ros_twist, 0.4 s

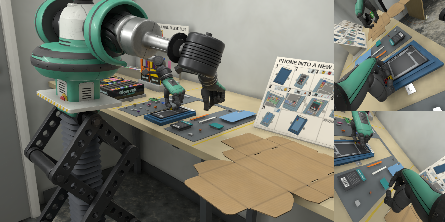R 389 -231 95, 1 0 -100, 90 43 1, 2, tips 17 34 107, 18 60 108, 6 43 75, -10 40 66, -21 39 60. L 433 34 21, 0 0 -100, -4 100 0, 3, tips 18 -34 107, 19 -58 108, 7 -45 64, -10 -42 58, -22 -41 52. Base. Camera -533 -1125 522, 59 74 -32, 78 -63 -1

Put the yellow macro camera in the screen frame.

right_twist: {linear: {x: 0.000, y: 0.000, z: 0.000}, angular: {x: 0.00, y: 0.00, z: 0.00}}
right_gripper: {position: 0.003}
right_thumb: {thumb_x: 0.000, thumb_y: 0.000, thumb_z: 0.000}
right_index: {index_x: 0.000, index_y: 0.000, index_z: 0.000}
right_middle: {middle_x: 0.000, middle_y: 0.000, middle_z: 0.000}
right_ring: {ring_x: 0.000, ring_y: 0.000, ring_z: 0.000}
right_little: {little_x: 0.000, little_y: 0.000, little_z: 0.000}
left_twist: {linear: {x: 0.000, y: -0.001, z: -0.001}, angular: {x: 0.00, y: 0.00, z: 0.00}}
left_gripper: {position: 0.006}
left_thumb: {thumb_x: 0.000, thumb_y: 0.002, thumb_z: 0.000}
left_index: {index_x: 0.000, index_y: -0.005, index_z: 0.001}
left_middle: {middle_x: 0.000, middle_y: 0.003, middle_z: 0.012}
left_ring: {ring_x: 0.000, ring_y: -0.001, ring_z: 0.005}
left_little: {little_x: -0.001, little_y: -0.002, little_z: 0.006}
cmd_vel: {linear: {x: 0.000, y: 0.000}, angular: {z: 0.000}}
